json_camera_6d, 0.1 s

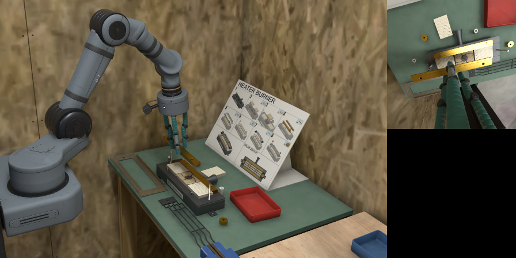R -52 59 1559, 9 88 46, 85 17 -49, 33. Base. Camera 826, 3 -92 -40
{"arm": {"position": [-0.052, 0.059, 1.559], "rotation": [0.517, -0.435, 0.737, 0.851, 0.174, -0.495], "gripper": 0.033}, "base": [0.000, 0.000, 0.000]}

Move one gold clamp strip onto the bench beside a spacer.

{"arm": {"position": [-0.053, 0.043, 1.609], "rotation": [0.520, -0.408, 0.750, 0.853, 0.196, -0.484], "gripper": 0.000}, "base": [0.000, 0.000, 0.000]}
